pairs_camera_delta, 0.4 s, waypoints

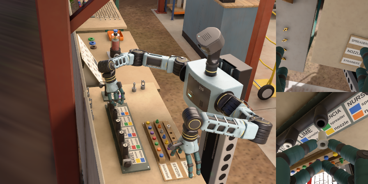R -106 58 1834, 28 88 39, 40 -48 78, 13, tips 19 -14 130, 19 16 130, -19 6 127, -19 -6 127. L 190 284 1340, -4 84 54, -45 -50 74, 112, tips 19 66 131, 19 -66 131, -19 -66 131, -19 66 131. Base. Camera 2076, 5 -84 -54

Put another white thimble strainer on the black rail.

R: position x=-8 y=+6 z=+7 rotation rx=+0.3 ry=-0.3 rz=+0.5 grip=-13 thumb thumb_x=+0 thumb_y=+12 thumb_z=-5 index index_x=+0 index_y=-19 index_z=-8 middle middle_x=+0 middle_y=-8 middle_z=-5 ring ring_x=+0 ring_y=+8 ring_z=-5 | L: position x=+0 y=+0 z=+0 | base forward=+0 left=+0 turn_left=+0.0
